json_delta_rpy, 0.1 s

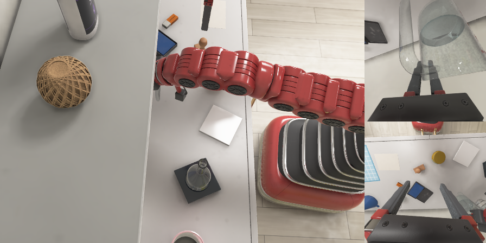R 679 16 237, 0 0 -100, 0 100 0, 80. L 873 216 158, 77 -13 -63, 20 98 5, 16. Camera 674 684 962, 2 -42 -91, -99 -16 5

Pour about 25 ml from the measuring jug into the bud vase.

{"right": {"position": {"x": 0.0, "y": -0.1, "z": 0.0}}, "left": {"position": {"x": -6.8, "y": 3.1, "z": 9.0}, "rotation": {"roll": -0.7, "pitch": 0.7, "yaw": 3.6}, "grip": 0.00}}
